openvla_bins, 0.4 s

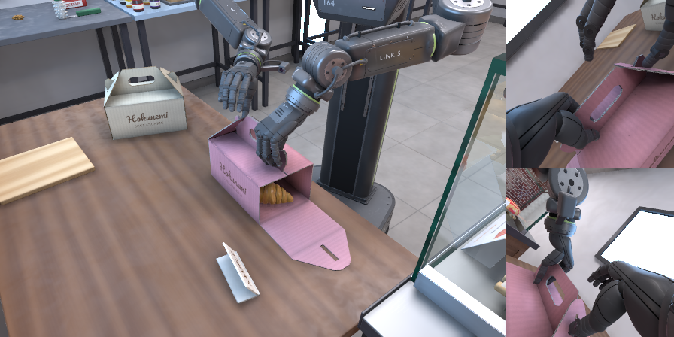R -23 -117 786, -14 99 -8, -16 -10 -98, 67, tips 12 -1 104, 18 78 105, 3 79 105, -11 79 103, -23 79 90. L 36 -22 751, 1 80 60, 91 -25 32, 0, tips 12 -32 104, 16 -44 105, 4 -42 105, -11 -39 100, -23 -40 92. Base. Camera 539, -1 -80 -60

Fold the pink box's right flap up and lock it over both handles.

127 108 125 138 137 126 124 124 135 128 128 120 128 128 120 128 128 119 128 128 122 129 128 128 128 128 129 128 6 127 145 135 127 117 132 127 123 129 127 123 131 128 126 128 128 128 128
